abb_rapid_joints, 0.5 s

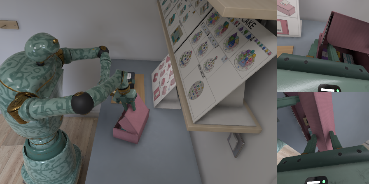R joints 125 15 -108 87 124 -94 26, 588 -64 172, 27 -9 -96, 91 -30 29, 40. L joints 100 33 -109 118 23 -78 124, 606 59 117, 90 -28 -33, -29 -96 2, 28. Torso joints 225. Base. Camera 584 -935 993, 4 78 -62, 100 0 6
T_ROB_R: MoveAbsJ [125.1,15.2,-107.9,86.7,123.6,-94.3,25.7], vmax, fine, tool0;
T_ROB_R: g_MoveTo 40.1;
T_ROB_L: MoveAbsJ [99.7,33.1,-109.1,117.9,23.2,-77.8,123.7], vmax, fine, tool0;
T_ROB_L: g_MoveTo 28.0;
Set_torso [225.3];
Set_base [0.0,0.0,0.0];

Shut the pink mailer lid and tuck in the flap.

T_ROB_R: MoveAbsJ [125.9,15.2,-109.1,90.2,119.8,-92.9,29.1], vmax, fine, tool0;
T_ROB_R: g_MoveTo 39.5;
T_ROB_L: MoveAbsJ [103.2,41.7,-110.5,131.4,24.6,-82.2,121.4], vmax, fine, tool0;
Set_torso [223.9];
